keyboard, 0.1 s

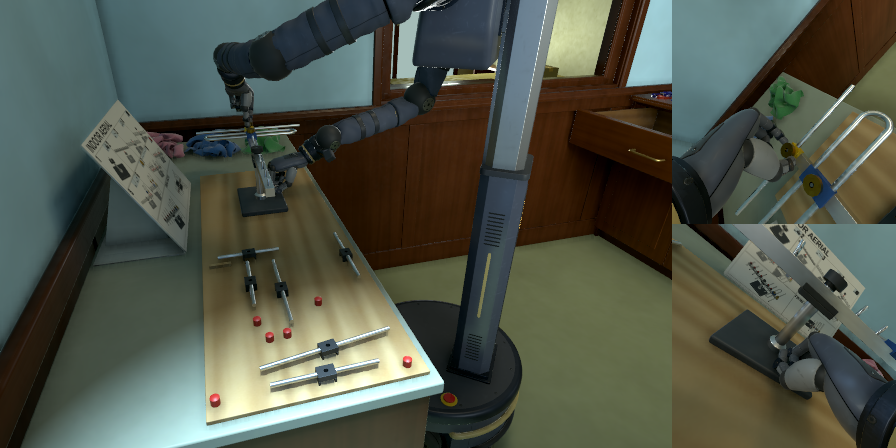R -178 508 1151, -34 93 -12, -90 -36 -25, 0, tips 34 67 99, 20 42 63, 5 40 64, -10 37 58, -22 37 54. L -266 344 1329, 0 100 0, -1 0 -100, 11, tips 15 -29 124, 15 -65 126, 7 -45 63, -10 -41 57, -22 -42 51. Base. Camera 1298, 0 46 89, 100 1 0

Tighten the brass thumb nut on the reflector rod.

L> s1 q8 z4 thumb 0 2 0 index 0 -2 0
